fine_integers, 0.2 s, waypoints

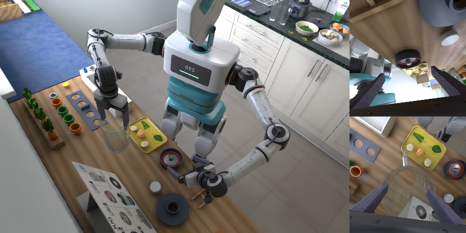R 497 -165 1084, 0 0 -100, -9 100 0, 107. L 441 160 954, -39 -70 -60, 86 -51 4, 128. Base. Camera 1007 376 1939, -60 -30 -75, -51 86 7
49727,-16506,108364,1485,-31351,-54,10694,44148,15986,95441,21372,11902,-10452,12800,0,0,0

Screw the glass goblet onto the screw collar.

47686,-11485,108964,801,-31376,-55,11610,44792,17213,95932,20024,12240,-11450,12800,5,-4,-4
